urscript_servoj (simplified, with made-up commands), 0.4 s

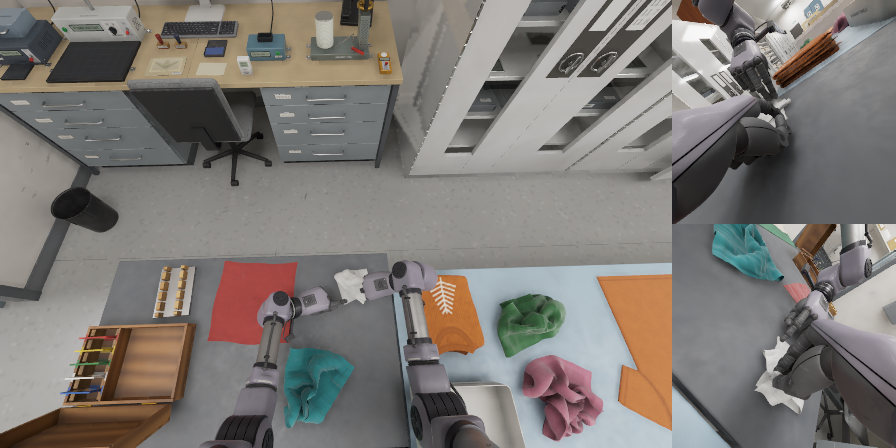R joints 1 -4 84 37 -85 -111, 373 -125 836, 19 9 -98, -24 97 4, 0, tips 15 35 125, 21 50 125, 5 48 125, -12 43 56, -28 40 51. L joints -4 -8 72 57 -62 -100, 339 21 787, 11 -35 -93, -28 89 -37, 0, tips 33 -78 94, 26 -109 121, 5 -40 64, -11 -37 59, -27 -37 55. Torso joints 647. Base. Camera 220 -2 1737, 41 -1 -91, -3 -100 0
right: servoj([0.0104, -0.0762, 1.4634, 0.6391, -1.4813, -1.9386])
right: rq_move(255)
right: set_thumb([0.015, 0.035, 0.125])
right: set_index([0.021, 0.050, 0.125])
right: set_middle([0.005, 0.048, 0.125])
right: set_ring([-0.012, 0.043, 0.056])
right: set_little([-0.028, 0.040, 0.051])
left: servoj([-0.0681, -0.1373, 1.2492, 0.9881, -1.0785, -1.7488])
left: rq_move(255)
left: set_thumb([0.033, -0.078, 0.094])
left: set_index([0.026, -0.109, 0.121])
left: set_middle([0.005, -0.040, 0.064])
left: set_ring([-0.011, -0.037, 0.059])
left: set_little([-0.027, -0.037, 0.055])
set_torso([0.647])
set_base([0.000, 0.000, 0.0000])

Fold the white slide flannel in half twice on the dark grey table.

right: servoj([0.0159, -0.0914, 1.4295, 0.6250, -1.4564, -1.9536])
right: set_thumb([0.018, 0.063, 0.113])
right: set_index([0.020, 0.034, 0.118])
right: set_middle([0.005, 0.037, 0.118])
right: set_little([-0.027, 0.039, 0.051])
left: servoj([-0.0690, -0.1394, 1.2479, 0.9743, -1.0755, -1.7464])
left: set_thumb([0.033, -0.079, 0.094])
left: set_index([0.025, -0.103, 0.124])
left: set_ring([-0.011, -0.037, 0.060])
set_base([0.000, 0.000, 0.0001])
